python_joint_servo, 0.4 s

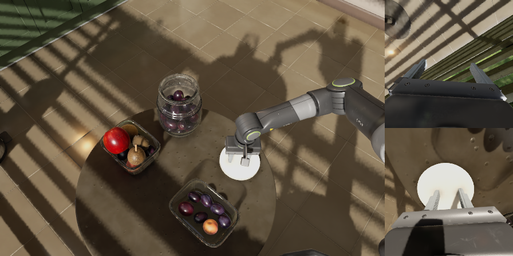R joints -19 60 104 -123 79 -72, 300 -514 29, 0 0 -100, 99 -17 0, 46. L joints 46 10 63 12 -108 7, 641 235 110, 0 0 -100, 0 100 0, 110. Torso joints 694. Camera 555 -64 950, -10 -55 -83, -99 16 2
right.servo_j([-0.328, 1.040, 1.819, -2.143, 1.377, -1.264])
right.gripper.move(0.046)
left.servo_j([0.800, 0.175, 1.097, 0.206, -1.878, 0.119])
left.gripper.move(0.110)
torso.move(0.694)

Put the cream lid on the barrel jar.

right.servo_j([-0.505, 1.143, 1.862, -2.082, 1.210, -1.246])
left.servo_j([0.802, 0.173, 1.097, 0.204, -1.879, 0.119])
